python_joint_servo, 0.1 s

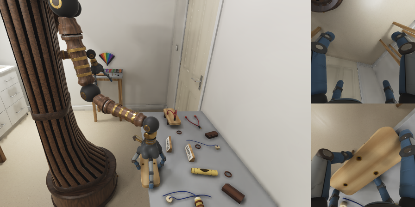R joints 26 6 24 82 -3 -87 -38, 414 -610 18, 0 0 -100, 98 -22 0, 91, tips 0 -54 179, 127 0 172, 0 57 179, -128 0 170. L joints -8 -51 21 140 2 -76 -32, 239 424 190, 23 26 -94, -87 48 -8, 195, tips 0 110 179, 110 0 179, 0 -110 179, -110 0 179. Torso joints 605. Base. Camera 175 -1236 757, 34 83 -45, 94 -35 6
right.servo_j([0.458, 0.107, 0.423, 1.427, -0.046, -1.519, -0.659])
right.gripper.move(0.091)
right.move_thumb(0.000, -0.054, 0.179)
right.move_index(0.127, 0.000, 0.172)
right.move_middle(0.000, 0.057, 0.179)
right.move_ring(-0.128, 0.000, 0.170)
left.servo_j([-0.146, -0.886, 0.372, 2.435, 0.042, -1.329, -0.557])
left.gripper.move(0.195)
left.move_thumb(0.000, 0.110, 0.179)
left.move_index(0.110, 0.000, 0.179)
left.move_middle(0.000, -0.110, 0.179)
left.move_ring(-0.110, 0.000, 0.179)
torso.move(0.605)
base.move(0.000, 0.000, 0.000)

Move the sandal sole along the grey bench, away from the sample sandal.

right.servo_j([0.459, 0.108, 0.424, 1.425, -0.044, -1.520, -0.661])
right.gripper.move(0.095)
right.move_thumb(0.000, -0.056, 0.179)
right.move_index(0.126, 0.000, 0.172)
right.move_middle(0.000, 0.059, 0.179)
right.move_ring(-0.126, 0.000, 0.171)
